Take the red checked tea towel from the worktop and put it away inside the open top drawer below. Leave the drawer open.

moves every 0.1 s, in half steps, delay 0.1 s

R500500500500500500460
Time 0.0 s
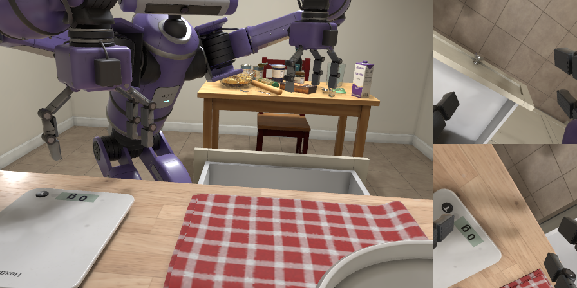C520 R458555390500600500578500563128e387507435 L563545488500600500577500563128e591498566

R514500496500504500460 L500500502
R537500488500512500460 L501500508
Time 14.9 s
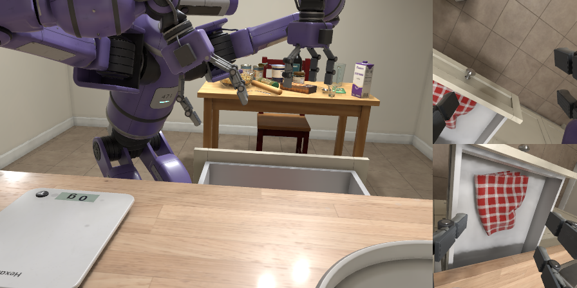C520 R506549443550587495586450492103e393506433 L564545503500600500577500563128e591500581

hold
hold
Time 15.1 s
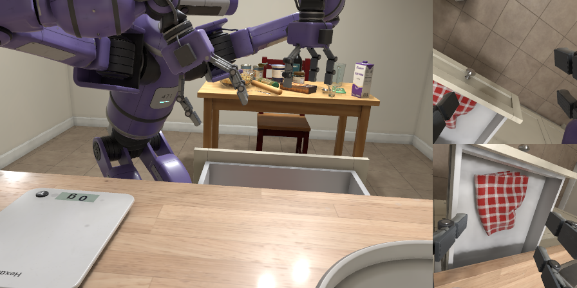C520 R506549443550587495586450492103e393506433 L564545503500600500577500563128e591500581

hold
hold
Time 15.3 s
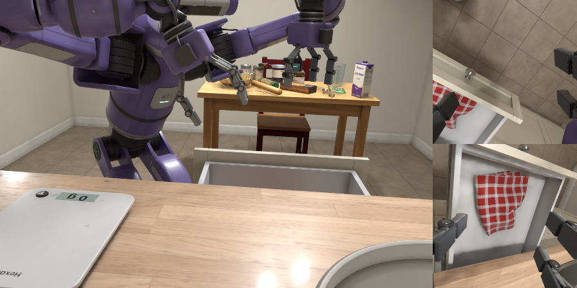C520 R506549443550587495586450492103e393506433 L564545503500600500577500563128e591500581

done
